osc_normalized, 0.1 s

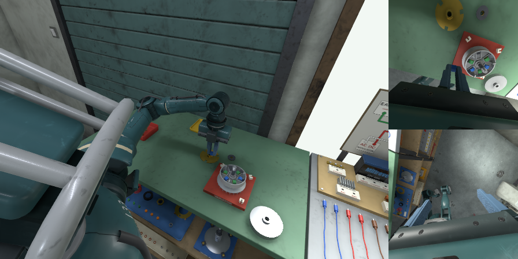R 384 -318 322, 0 0 -100, 0 -100 0, 110. L 386 354 151, 0 -1 -100, 83 -56 0, 12. Base. Camera 202 -155 633, 17 80 -58, 98 -18 4

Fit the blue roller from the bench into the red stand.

[0.000, 0.000, 0.000, 0.000, 0.000, 0.000, -1.00, 0.090, -0.029, -0.001, -0.002, 0.004, 0.104, 1.00, 0.000, 0.000, 0.000]
